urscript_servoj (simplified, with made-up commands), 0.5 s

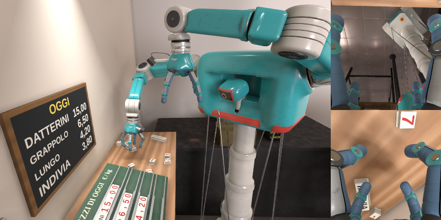R joints 37 82 -67 112 -111 55 -89, 373 -422 88, 14 4 -99, 68 -73 7, 69, tips 0 -41 123, 41 0 123, 0 41 123, -42 0 123. L joints 106 23 -67 77 -74 99 -11, 418 -25 431, 0 0 -100, 0 -100 0, 126, tips 0 73 123, 73 0 123, 0 -73 123, -73 0 123. Torso joints 573. Base. Camera 846 372 573, -64 -71 -31, -73 68 -4
right: servoj([0.6524, 1.4322, -1.1740, 1.9492, -1.9352, 0.9533, -1.5509])
right: rq_move(115)
right: set_thumb([0.000, -0.041, 0.123])
right: set_index([0.041, 0.000, 0.123])
right: set_middle([0.000, 0.041, 0.123])
right: set_ring([-0.042, 0.000, 0.123])
left: servoj([1.8566, 0.3927, -1.1751, 1.3510, -1.2985, 1.7366, -0.1844])
left: rq_move(0)
left: set_thumb([0.000, 0.073, 0.123])
left: set_index([0.073, 0.000, 0.123])
left: set_middle([0.000, -0.073, 0.123])
left: set_ring([-0.073, 0.000, 0.123])
set_torso([0.573])
set_base([0.000, 0.000, 0.0000])

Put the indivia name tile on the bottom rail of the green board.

right: servoj([0.5448, 1.5335, -1.2068, 1.7469, -1.7118, 0.8680, -1.8954])
right: rq_move(114)
right: set_thumb([0.000, -0.042, 0.123])
